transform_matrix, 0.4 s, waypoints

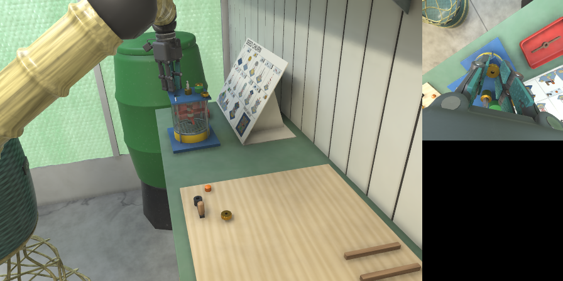R 660 183 193, 0 0 -100, 82 57 0, 22. Base. Camera 445 -900 555, 26 84 -47, 94 -33 -6
matrix: -0.569 0.822 0.000 0.660 0.822 0.569 0.002 0.183 0.002 0.001 -1.000 0.193; gripper: 0.022
base: 0.000 0.000 0.000

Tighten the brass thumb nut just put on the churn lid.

matrix: 0.297 0.955 0.001 0.659 0.955 -0.297 0.004 0.184 0.004 0.000 -1.000 0.194; gripper: 0.014
